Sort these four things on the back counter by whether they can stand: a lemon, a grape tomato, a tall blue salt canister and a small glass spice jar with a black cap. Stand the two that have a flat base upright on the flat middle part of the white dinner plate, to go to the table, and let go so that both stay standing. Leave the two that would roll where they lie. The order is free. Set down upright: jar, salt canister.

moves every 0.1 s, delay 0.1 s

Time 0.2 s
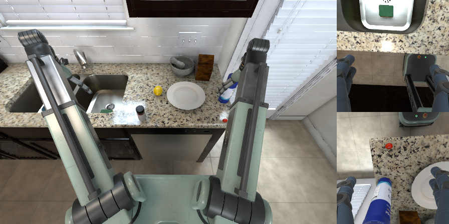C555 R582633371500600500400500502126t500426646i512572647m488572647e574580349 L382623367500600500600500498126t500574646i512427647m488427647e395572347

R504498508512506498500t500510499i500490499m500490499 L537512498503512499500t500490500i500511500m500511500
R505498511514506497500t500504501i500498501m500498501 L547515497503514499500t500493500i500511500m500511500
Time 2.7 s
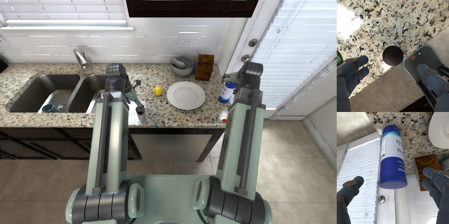C555 R589632390522577560406500534103t500439646i512560647m488560647e567592331 L454648363511599513575500434085t500552645i512450647m488450647e449594331

hold
R504514512t500508500i500493500m500493500 L502519502t500491500i500506500m500506500
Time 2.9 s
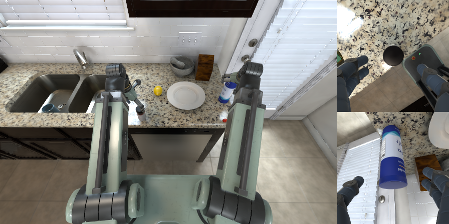C555 R589632390522577560406500534103t500439646i512560647m488560647e567592331 L454647363511599513575500434085t500552645i512450647m488450647e449594332

R508528523t500513500i500489500m500489500 L504537504t500486500i500511500m500511500
R510537531i500489500m500489500 L506548505i500511500m500511500
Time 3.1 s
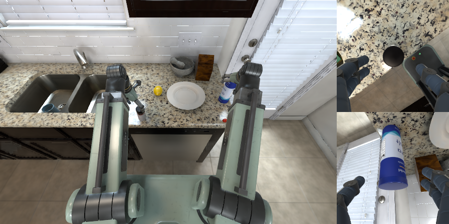C555 R590634392522577560406500534095t500444646i512556647m488556647e568593331 L454651364511599513575500434077t500547646i512453647m488453647e449595332

R510535529i500489500m500489500 L505544506t500494500i500512500m500512500
R507526522t500503500i500488500m500488500 L504534504t500493500i500512500m500512500
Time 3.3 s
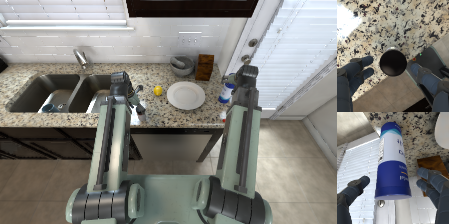C555 R592641398522577560406500534081t500451646i512549647m488549647e570598336 L455660365511599513575500434062t500539646i512460647m488460647e450602332

R505518514t500504500i500489500m500489500 L503524503t500499500i500501500m500501500
R503510508t500506500i500495500m500495500 L502514501t500494499i500503499m500503499
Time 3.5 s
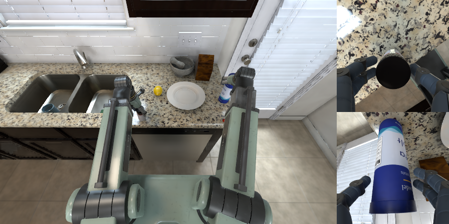C555 R593646401522577560406500534072t500453646i512542647m488542647e571602341 L456666366511599513575500434052t500536646i512467647m488467647e450607333

R502505504t500508500i500496500m500496500 L501507501t500495500i500505500m500505500
R501502502t500497500i500499500m500499500 L500502500i500505500m500505500
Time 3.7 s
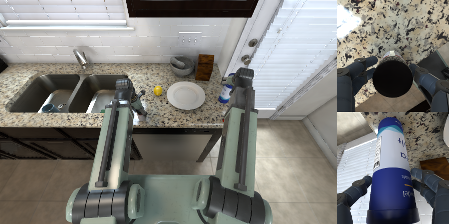C555 R594648403522577560406500534065t500456646i512538647m488539647e572604342 L456668366511599513575500434050t500534645i512467647m488467647e451610333

Rt500502499i500493499m500493499 Lt500499500i500501500m500501500
Rt500508499i500489499m500489499 Lt500494499i500504499m500504499
